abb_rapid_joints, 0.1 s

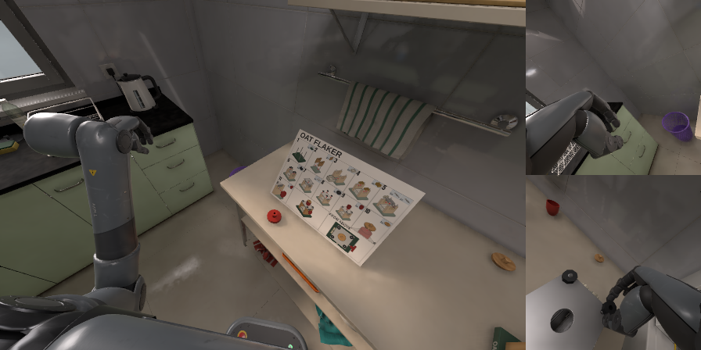R joints -50 30 62 117 67 -69 -10, 157 -679 170, 1 0 -100, 87 -50 1, 10, tips 16 26 123, 25 62 125, 6 45 63, -14 43 56. L joints 10 20 22 136 14 -93 9, 500 421 317, 32 10 -94, -91 -24 -34, 14, tips 16 -31 123, 25 -62 124, 6 -62 124, -13 -40 66. Torso joints 694. Base. Camera 129 13 648, 68 11 -73, 16 -99 0
T_ROB_R: MoveAbsJ [-49.6,30.1,62.0,117.4,67.4,-69.2,-9.7], vmax, fine, tool0;
T_ROB_R: g_MoveTo 10.3;
T_ROB_R: Set_thumb [16.3,26.3,123.3];
T_ROB_R: Set_index [24.8,61.6,125.0];
T_ROB_R: Set_middle [5.6,44.7,63.3];
T_ROB_R: Set_ring [-13.6,42.9,56.1];
T_ROB_L: MoveAbsJ [9.7,20.2,21.7,135.7,14.2,-93.3,8.8], vmax, fine, tool0;
T_ROB_L: g_MoveTo 14.1;
T_ROB_L: Set_thumb [16.2,-31.4,123.4];
T_ROB_L: Set_index [24.9,-62.1,124.3];
T_ROB_L: Set_middle [5.6,-62.0,123.9];
T_ROB_L: Set_ring [-13.1,-40.0,66.2];
Set_torso [693.6];
Set_base [0.0,0.0,0.0];

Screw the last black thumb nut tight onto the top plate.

T_ROB_R: MoveAbsJ [-49.4,30.5,61.9,116.9,67.3,-69.2,-9.7], vmax, fine, tool0;
T_ROB_R: g_MoveTo 0.0;
T_ROB_R: Set_thumb [21.3,47.2,117.2];
T_ROB_R: Set_index [22.8,41.0,116.7];
T_ROB_R: Set_middle [5.6,44.7,63.2];
T_ROB_R: Set_ring [-13.5,43.0,56.0];
T_ROB_L: g_MoveTo 14.3;
T_ROB_L: Set_thumb [16.3,-30.6,123.5];
T_ROB_L: Set_index [25.2,-62.1,124.3];
T_ROB_L: Set_middle [5.6,-61.5,123.9];
T_ROB_L: Set_ring [-13.2,-39.9,66.0];
